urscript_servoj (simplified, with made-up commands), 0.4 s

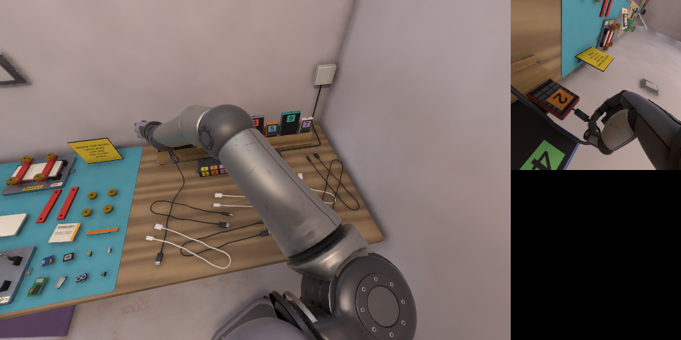R joints 109 1 19 59 17 19 -108, 763 -84 1009, 74 -49 -46, 55 83 0, 0, tips 14 31 91, 16 44 92, 6 37 60, -8 34 53. Torso joints 818. Base. Head -35 52. Camera 113 -44 1483, 50 -36 -79, -58 -81 0
servoj([1.8969, 0.0215, 0.3394, 1.0255, 0.3020, 0.3323, -1.8774])
rq_move(255)
set_thumb([0.014, 0.031, 0.091])
set_index([0.016, 0.044, 0.092])
set_middle([0.006, 0.037, 0.060])
set_ring([-0.008, 0.034, 0.053])
set_torso([0.818])
set_base([0.000, 0.000, 0.0000])
set_head([-0.6195, 0.9089])

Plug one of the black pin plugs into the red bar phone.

servoj([1.8583, 0.0135, 0.3383, 0.9774, 0.2959, 0.3215, -1.8747])
set_thumb([0.015, 0.040, 0.086])
set_index([0.018, 0.035, 0.087])
set_middle([0.006, 0.037, 0.057])
set_ring([-0.008, 0.035, 0.051])
set_base([0.000, 0.000, -0.0001])
set_head([-0.6177, 0.9082])
